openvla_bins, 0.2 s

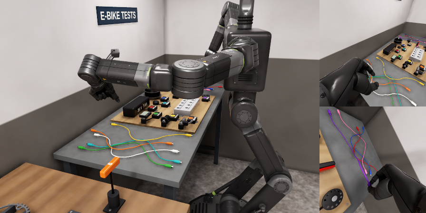R 380 -216 1860, 26 89 37, -11 -36 93, 0, tips 16 37 123, 16 56 125, 6 45 63, -10 43 56, -22 42 51. L -178 -33 968, 46 63 62, 62 26 -74, 10, tips 15 -29 125, 15 -64 126, 6 -44 74, -10 -40 66, -21 -39 60. Base. Camera 1421, -2 -94 -35

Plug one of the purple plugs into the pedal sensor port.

129 118 110 119 89 143 2 128 128 128 128 128 128 128 128 128 128 128 128 128 128 128 128 128 128 128 128 128 27 128 128 128 128 128 128 128 128 128 128 128 128 128 128 128 128 128 128
